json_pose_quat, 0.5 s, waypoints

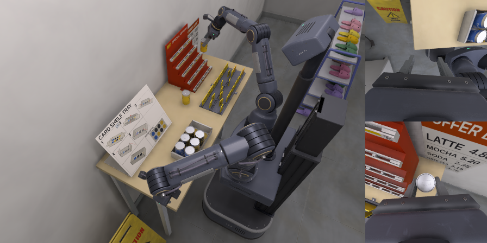R 575 -488 954, 46 20 -86, 41 -91 1, 45. L 250 474 959, -1 -26 -97, -6 -96 26, 60. Base. Camera 35 755 1851, 31 -53 -79, -88 -48 -2
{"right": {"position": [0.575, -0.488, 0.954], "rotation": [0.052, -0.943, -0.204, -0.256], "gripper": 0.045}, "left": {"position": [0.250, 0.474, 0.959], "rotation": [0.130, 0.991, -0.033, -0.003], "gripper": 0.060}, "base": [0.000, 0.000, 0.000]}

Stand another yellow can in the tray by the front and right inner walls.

{"right": {"position": [0.478, -0.432, 0.984], "rotation": [0.068, -0.930, -0.262, -0.250], "gripper": 0.035}, "left": {"rotation": [0.130, 0.991, -0.031, -0.005]}}
